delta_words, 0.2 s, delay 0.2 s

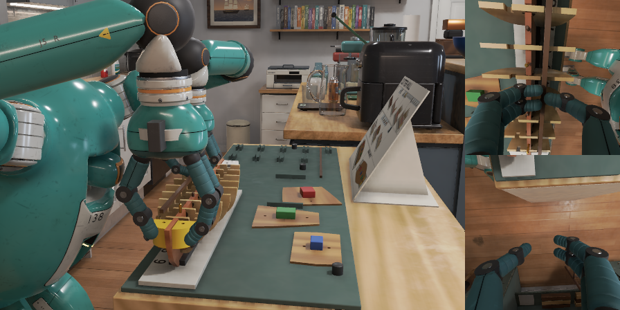R -71 218 557, 2 100 0, 99 -2 -16, 34, tips 0 -26 145, 12 25 146, -12 25 147. L -81 273 975, 0 100 1, -99 0 16, 1, tips 0 11 129, 12 -8 130, -12 -8 130. Base. Camera 384, 0 23 97, 100 0 0

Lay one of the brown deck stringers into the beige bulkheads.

R right 0 close 1t500500500i500501500m500500500 L down 5 tipaway 1 close 1t500497498i500503499m500503499
